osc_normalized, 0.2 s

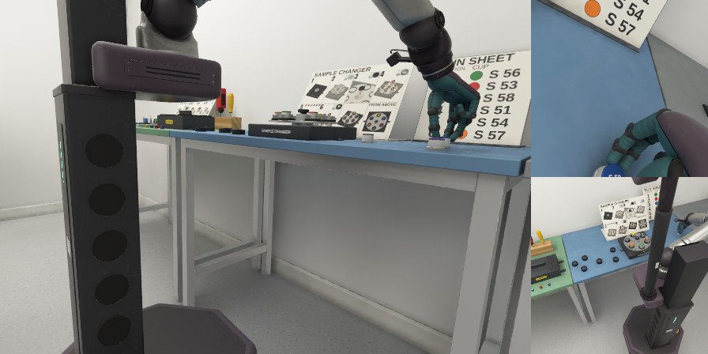R 526 -411 850, 0 0 -100, 94 -34 0, 24, tips 14 26 124, 24 64 125, 7 65 125, -10 40 66, -21 39 59. Base. Camera -217 -698 861, 62 77 -17, 78 -62 3

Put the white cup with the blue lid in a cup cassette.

[0.004, 0.081, 0.125, 0.002, 0.002, 0.014, 0.88, 0.012, 0.118, -0.051, -0.012, -0.057, -0.024, -0.003, -0.056, -0.028, 0.000, 0.000, -0.013, 0.000, 0.000, -0.013, 0.000, 0.000, 0.000]
